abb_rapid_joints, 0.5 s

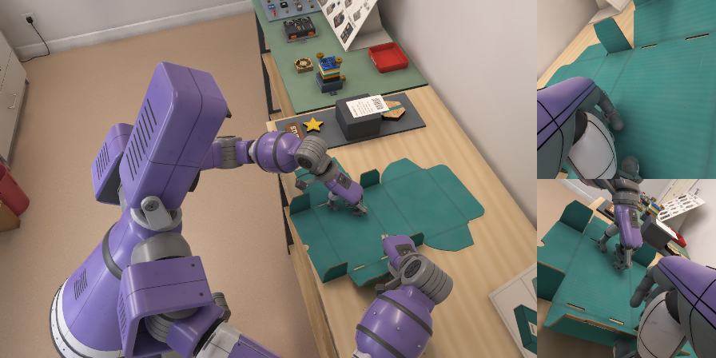R joints 97 54 -54 88 107 -73 -47, 550 -192 946, 4 13 -99, 26 96 14, 26, tips 16 18 107, 16 75 108, 6 44 74, -10 40 66. L joints 79 27 -46 101 51 -77 6, 555 35 859, 1 -1 -100, -71 71 -1, 22, tips 17 -21 107, 17 -72 108, 6 -44 74, -10 -40 66. Torso joints 364. Base. Camera 200 -595 1898, 15 62 -77, 93 -34 -10
T_ROB_R: MoveAbsJ [96.8,53.6,-54.2,88.3,107.3,-73.4,-47.4], vmax, fine, tool0;
T_ROB_R: g_MoveTo 26.1;
T_ROB_R: Set_thumb [16.4,18.2,106.7];
T_ROB_R: Set_index [16.4,75.0,107.8];
T_ROB_R: Set_middle [6.2,43.5,74.2];
T_ROB_R: Set_ring [-10.2,40.3,66.2];
T_ROB_L: MoveAbsJ [79.3,27.3,-45.9,101.2,51.0,-76.8,6.0], vmax, fine, tool0;
T_ROB_L: g_MoveTo 21.7;
T_ROB_L: Set_thumb [16.8,-21.3,106.6];
T_ROB_L: Set_index [16.6,-72.3,107.5];
T_ROB_L: Set_middle [6.3,-43.7,74.3];
T_ROB_L: Set_ring [-9.9,-40.3,66.3];
Set_torso [363.6];
Set_base [0.0,0.0,0.0];

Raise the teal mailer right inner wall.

T_ROB_R: MoveAbsJ [101.6,47.4,-57.3,92.5,102.9,-71.1,-35.9], vmax, fine, tool0;
T_ROB_R: g_MoveTo 19.3;
T_ROB_R: Set_thumb [16.6,23.7,105.2];
T_ROB_R: Set_index [17.4,68.4,105.8];
T_ROB_R: Set_middle [6.2,43.5,72.7];
T_ROB_R: Set_ring [-10.2,40.4,64.8];
T_ROB_L: MoveAbsJ [79.0,27.1,-46.2,100.5,50.9,-76.6,5.7], vmax, fine, tool0;
T_ROB_L: g_MoveTo 26.2;
T_ROB_L: Set_thumb [17.2,-20.5,107.1];
T_ROB_L: Set_index [15.6,-78.7,110.5];
T_ROB_L: Set_middle [7.0,-43.6,73.5];
T_ROB_L: Set_ring [-9.7,-40.2,65.6];
Set_base [-0.1,0.0,0.0];
